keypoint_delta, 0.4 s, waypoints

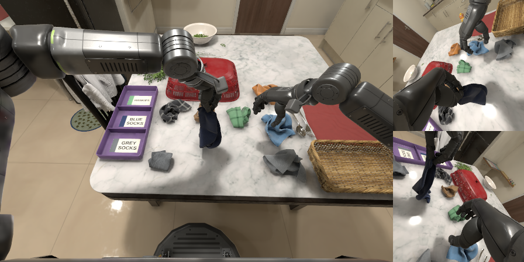R 231 437 386, 0 100 0, -57 0 82, 57, tips 15 11 124, 21 82 125, 4 83 125, -13 83 122, -27 85 109. L 36 389 378, -6 100 -6, -71 -9 -70, 0, tips 17 -46 122, 20 -60 126, 3 -57 125, -13 -51 122, -28 -54 109. Base. Head 0 52. Camera 644, 0 80 60, 100 0 0

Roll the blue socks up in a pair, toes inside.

R499499499498501504503501496t500500500i500500500m500500500r500500500l500500500 L500500499501501501501501501t502477487i500519492m501509496r500499500l500499500 B500500500 E499499
